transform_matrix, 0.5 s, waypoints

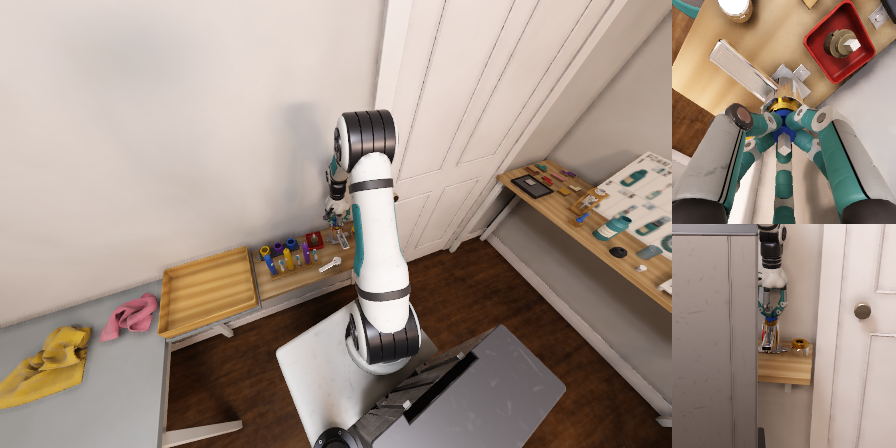R 552 -199 134, 0 -1 -100, 93 -37 0, 17, tips 0 -17 145, 16 -6 146, 10 13 146, -9 13 145, -16 -5 145. Camera 7 145 900, 53 -33 -78, -53 -85 0
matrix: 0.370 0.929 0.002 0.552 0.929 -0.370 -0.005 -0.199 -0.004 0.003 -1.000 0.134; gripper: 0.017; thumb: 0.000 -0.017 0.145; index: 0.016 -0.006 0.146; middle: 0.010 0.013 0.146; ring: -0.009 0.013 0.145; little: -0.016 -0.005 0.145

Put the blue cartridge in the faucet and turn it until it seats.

matrix: 0.375 0.927 0.001 0.551 0.927 -0.375 -0.005 -0.199 -0.004 0.003 -1.000 0.122; gripper: 0.002; thumb: 0.000 0.000 0.134; index: -0.009 0.004 0.127; middle: -0.006 -0.008 0.128; ring: 0.005 -0.008 0.128; little: 0.008 0.001 0.129
